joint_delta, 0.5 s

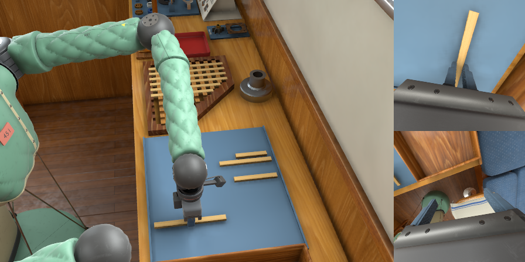R joints 7 106 8 111 110 -97 23, 568 -609 1074, 0 0 -100, 0 -100 0, 110. L joints 105 0 -104 86 106 -76 89, 704 -278 871, 0 -1 -100, 11 -99 1, 15. Torso joints 510. Base. Camera 706 -942 1871, 2 71 -70, 100 -2 0

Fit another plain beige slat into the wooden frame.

R499501501500501500500500 L537571510569520486495485
